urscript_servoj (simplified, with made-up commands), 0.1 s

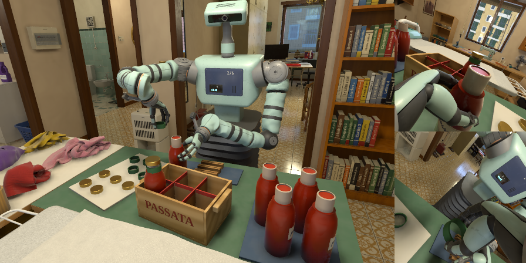R joints 83 48 -66 83 -112 140 13, 437 -162 223, 0 0 -100, -99 17 0, 39, tips 13 13 104, 18 65 105, 4 65 105. L joints 23 4 -45 109 -10 -75 141, 483 -61 135, 56 -71 -42, -79 -62 0, 58, tips 12 -5 105, 16 -75 106, 3 -77 105. Torso joints 281. Base. Camera 1214 334 534, -86 -37 -36, -38 92 -3
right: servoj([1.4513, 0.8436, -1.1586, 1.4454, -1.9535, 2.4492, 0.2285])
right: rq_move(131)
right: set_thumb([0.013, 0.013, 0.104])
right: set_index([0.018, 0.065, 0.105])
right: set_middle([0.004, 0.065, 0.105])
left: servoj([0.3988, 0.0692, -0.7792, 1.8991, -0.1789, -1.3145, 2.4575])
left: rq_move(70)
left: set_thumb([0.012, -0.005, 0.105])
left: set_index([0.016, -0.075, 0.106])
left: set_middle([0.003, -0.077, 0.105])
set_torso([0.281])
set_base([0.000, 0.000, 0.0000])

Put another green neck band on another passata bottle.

right: servoj([1.6548, 0.6995, -1.4122, 1.2998, -1.9804, 2.5303, -0.1841])
right: rq_move(177)
right: set_thumb([0.013, 0.021, 0.104])
right: set_index([0.018, 0.061, 0.105])
right: set_middle([0.003, 0.064, 0.105])
left: servoj([0.3870, 0.0777, -0.7863, 1.8888, -0.1977, -1.2889, 2.4658])
left: rq_move(118)
left: set_thumb([0.017, -0.040, 0.098])
left: set_index([0.016, -0.054, 0.104])
left: set_middle([0.004, -0.062, 0.103])
